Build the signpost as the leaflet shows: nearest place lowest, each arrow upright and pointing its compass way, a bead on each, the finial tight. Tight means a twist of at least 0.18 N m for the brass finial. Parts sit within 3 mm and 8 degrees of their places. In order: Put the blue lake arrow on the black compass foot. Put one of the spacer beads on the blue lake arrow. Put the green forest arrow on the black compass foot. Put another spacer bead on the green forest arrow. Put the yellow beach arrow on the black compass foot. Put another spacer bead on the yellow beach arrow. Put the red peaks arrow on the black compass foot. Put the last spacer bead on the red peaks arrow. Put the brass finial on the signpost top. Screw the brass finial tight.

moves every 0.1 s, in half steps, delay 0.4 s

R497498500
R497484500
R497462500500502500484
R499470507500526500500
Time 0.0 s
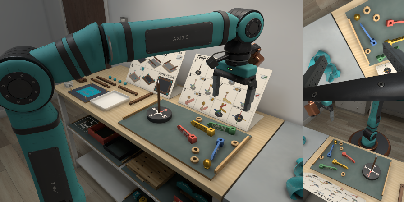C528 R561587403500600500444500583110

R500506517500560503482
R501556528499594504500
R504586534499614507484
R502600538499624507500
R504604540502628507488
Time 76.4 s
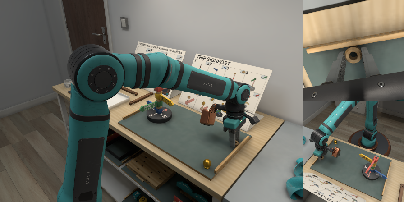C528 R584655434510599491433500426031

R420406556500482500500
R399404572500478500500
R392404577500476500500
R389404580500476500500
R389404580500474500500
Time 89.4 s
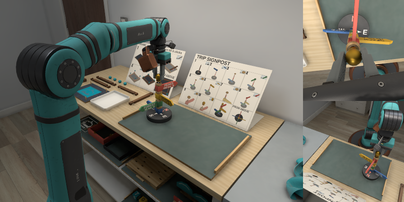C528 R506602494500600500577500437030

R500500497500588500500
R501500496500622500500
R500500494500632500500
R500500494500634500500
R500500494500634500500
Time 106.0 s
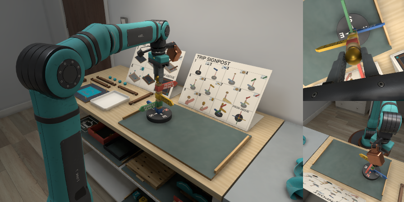C528 R506605493499600500467500594030

R498498496499636501500
R498498496499636501500
R498498496499634501500
R500498497499634501500
R499498499500626500500
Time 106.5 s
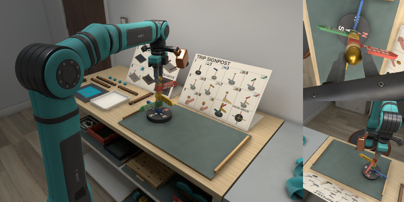C528 R506605493501600500564499577030

R499498499500590500500
R500498497500546500500
hold
hold
hold
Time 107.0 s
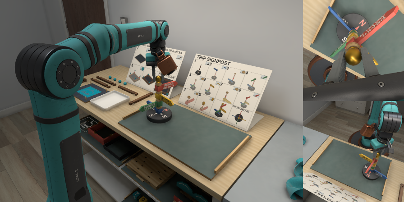C528 R506605493500600500599500489030

R500498497500500500511
hold
hold
hold
R499496499500476500500
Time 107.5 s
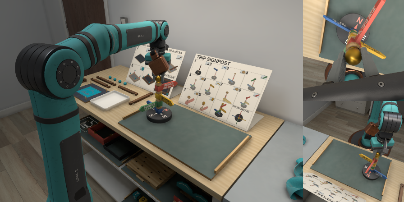C528 R506605493500600500597500477030

R499496499500434500500
R500496497500394500500
R500498497500372500500
R498498496500366500500
R498498496500366500500
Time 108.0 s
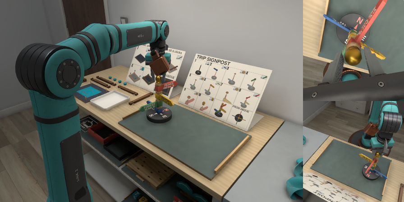C528 R506605493500600500600500490041

R498496496500368500500
R500496497500368500500
R499496499501368501500
R499498499501366501500
R500498497501366501500
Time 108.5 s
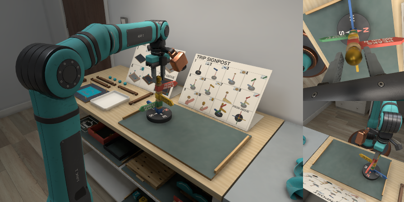C528 R506605493500600499563500578041

R500498497501368499500
R500498497501368499500
R500496497500368500500
R500496497501366501500
R500498497501368501500
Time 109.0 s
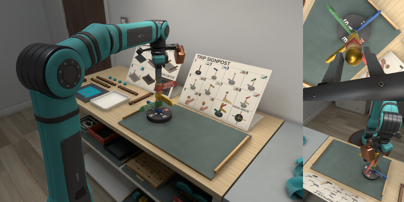C528 R506605493500600499468501595041

R500498497501368501500
R500498497500368500500
R500496497500366500500
R500496497500366500500
R498496496500368500500
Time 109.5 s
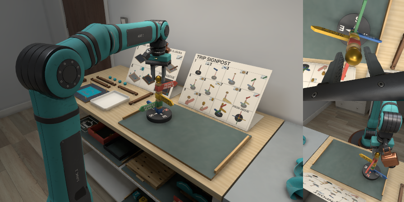C528 R506605493500600500403500524041

R500498497499368501500
R500498497499368501500
R500498497499368501500
R500498497500368500500
R500496497500366500500
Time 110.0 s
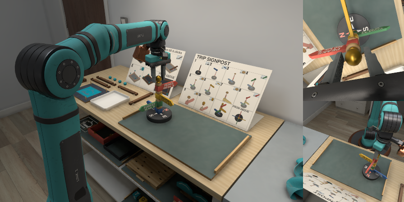C528 R506605493501600500428500431041

R499496499500366500500
R499496499499366501500
R499498499500372500500
R500498497500402500500
R500498497500438500477
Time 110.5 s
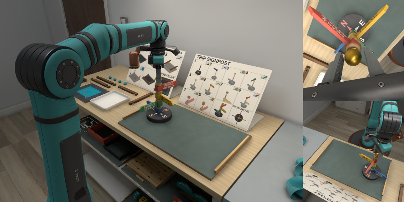C528 R506605493500600500510500401041

R498498496500472500500
hold
R500498497
R500498497500506500500
R500498497500542500500
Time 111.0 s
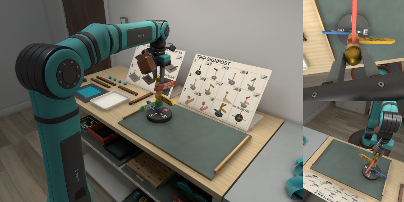C528 R506605493500600500576500435030

R500498497500586500500
R500498497500620500500
R500498497500632500500
R500498497500634500500
R500498497500634500500
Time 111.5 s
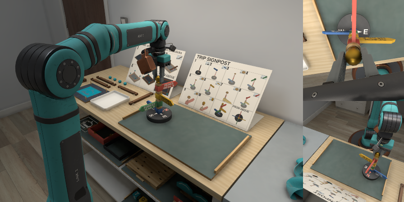C528 R506605493500600500563500422030

R500498497500634500500
R500498497500634500500
R500498497500634500500
R500498497500634500500
R498498496500634500500
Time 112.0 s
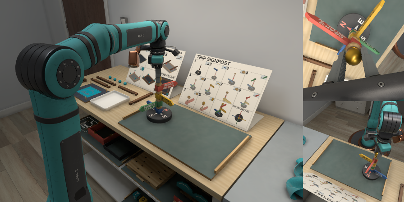C528 R506605493500600500468500405030

R498498496500634500500
R498498496500634500500
R498498496500634500500
R498498496500636500500
R498498496500636500500
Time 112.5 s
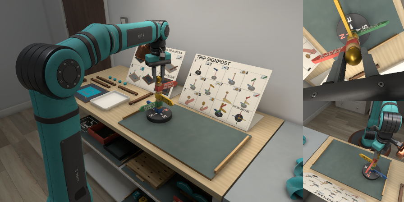C528 R506605493500600500403500478030

R498498496500634500500
R498498496500634500500
R498498496500634500500
R498498496500634500500
R498498496500634500500
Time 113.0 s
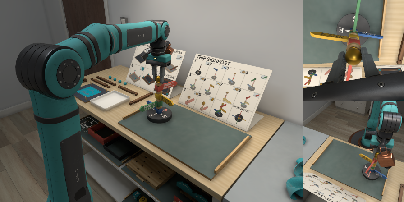C528 R506605493500600500430500572030

R498498496500634500500
R498498496499636501500
R498498496499636501500
R498498496499634501500
R498498496497634500500
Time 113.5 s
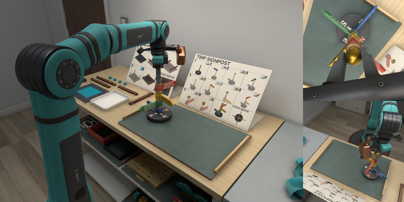C528 R506605493500600501524499597030

R498498496499634501500
R500498497499634501500
R500498497499618501500
R500498497499576501500
hold
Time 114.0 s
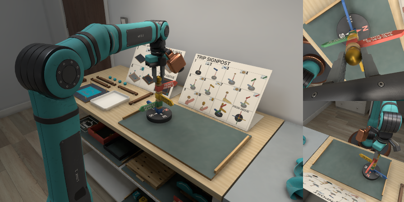C528 R506605493500600500595500530030

R500498497500508500500
hold
hold
hold
R500498497500500500511
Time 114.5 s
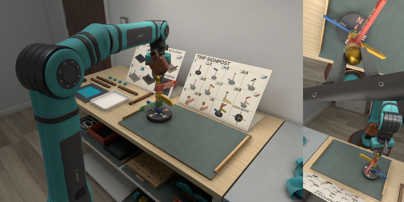C528 R506605493500600500597500477030

hold
hold
hold
R498496496500484500500
R498496496501442501500
R500496497501400501500
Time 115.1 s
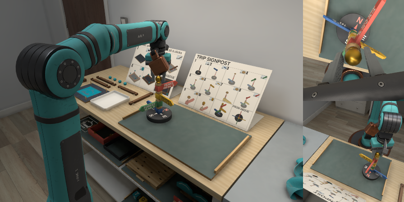C528 R506605493500600500597500477041

R500498497500374500500
R499498499500368500500
R499498499501368499500
R499496499501368499500
R500496497501368499500
R498496496500368500500
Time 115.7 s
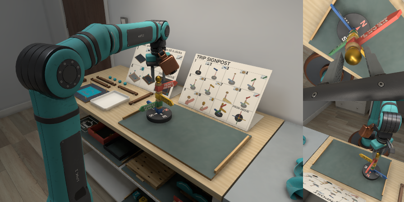C528 R506605493500600500594500534041

R498498496500368500500
R500498497501368501500
R500498497501366501500
R500498497501368501500
R500498497500368500500
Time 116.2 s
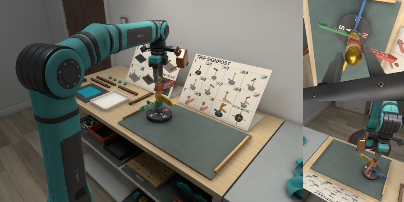C528 R506605493500600499522501597041

R500496497500368500500
R500496497500366500500
R500496497501368501500
R500498497501368501500
R500498497501382501500
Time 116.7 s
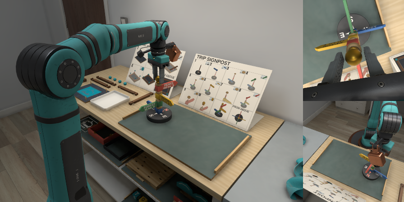C528 R506605493500600499430501571041

R500498497500414500500
R500498497500452500477
hold
hold
hold
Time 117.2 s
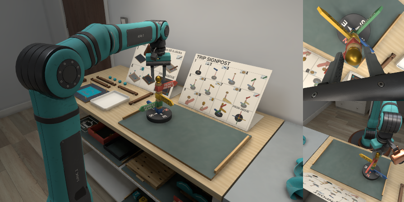C528 R506605493500600500401500483041

R500496497501518501500
R500498497501560501500
R500498497500602500500
R500498497500628500500
R500496497500636500500
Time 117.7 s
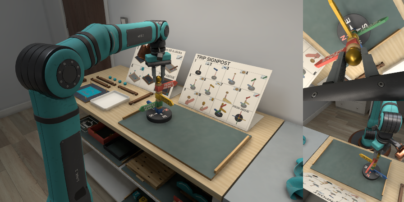C528 R506605493500600500405500470030

R500498497500638500500
R500498497500638500500
R500498497500636500500
R500498497500636500500
R500498497499636499500
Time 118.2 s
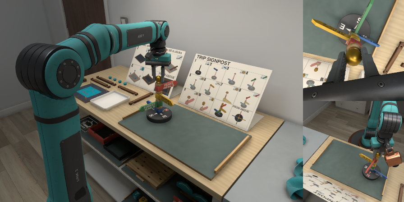C528 R506605493500600500412500547030

R500498497499638499500
R500498497499638499500
R500498497499630499500
R501496496499610499500
R501496496500582500500
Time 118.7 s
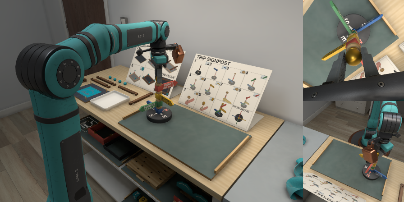C528 R506605493499600500495500600030

R498496496500556500500
R498496496500536500500
R498496496500522500500
R500496497500514500500
hold
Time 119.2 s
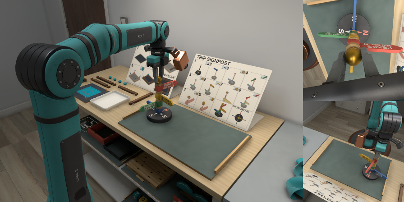C528 R506605493500600500571500571030

hold
hold
R500496497500502500520
hold
hold
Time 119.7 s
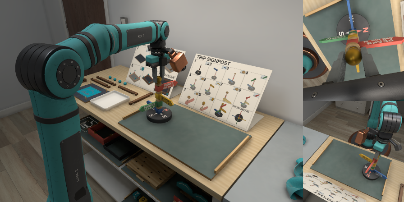C528 R506605493500600500579500561030

hold
R498488496
R498464496
R494434489
R484402471
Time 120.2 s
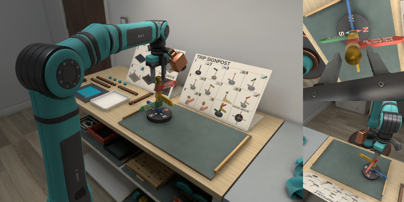C528 R506605493500600500580500560050

R469394440
R449410405
R442440390
R448464401
R464478430
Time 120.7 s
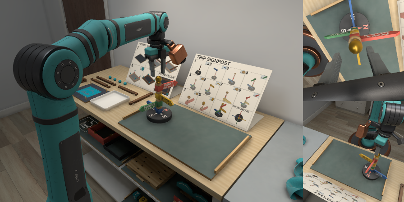C528 R504591489500600500580500560050

R482490464
R492496485
hold
hold
hold
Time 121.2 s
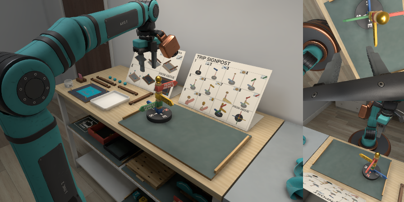C528 R494583471500600500580499560050

hold
hold
hold
hold
hold
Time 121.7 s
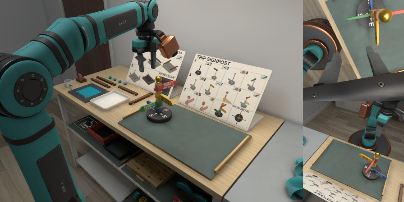C528 R494583471500600500580500560050

hold
hold
hold
hold
